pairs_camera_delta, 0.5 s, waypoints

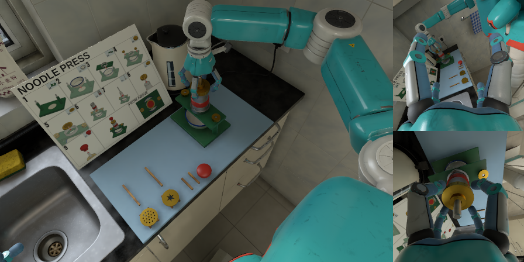R 11 -134 780, 2 55 83, -30 80 -52, 64, tips 0 -39 123, 38 0 123, 0 39 123, -39 0 123. L -247 221 373, 80 -42 43, 59 41 -69, 126, tips 0 73 123, 73 0 123, 0 -73 123, -73 0 123. Base. Camera 771, -1 -55 -83

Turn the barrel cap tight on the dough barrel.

R: position x=+0 y=-1 z=+0 rotation rx=-0.7 ry=-17.8 rz=-27.4 grip=-10 thumb thumb_x=+0 thumb_y=+2 thumb_z=+0 index index_x=-3 index_y=+0 index_z=+0 middle middle_x=+0 middle_y=-7 middle_z=+0 ring ring_x=+3 ring_y=+0 ring_z=+0 | L: position x=+0 y=+0 z=-1 | base forward=+0 left=+0 turn_left=+0.0
